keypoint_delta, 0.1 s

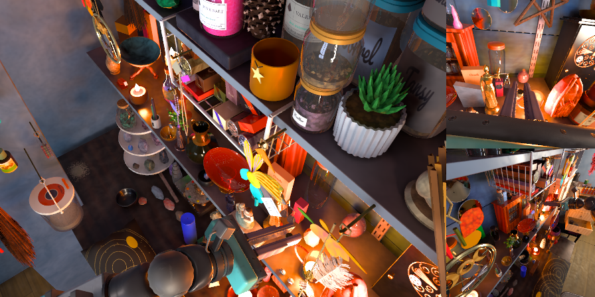R 133 705 336, 81 38 44, 46 4 -89, 14. Camera 1274, 0 79 62, 100 0 0

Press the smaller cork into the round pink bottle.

R536499506505506487492505512
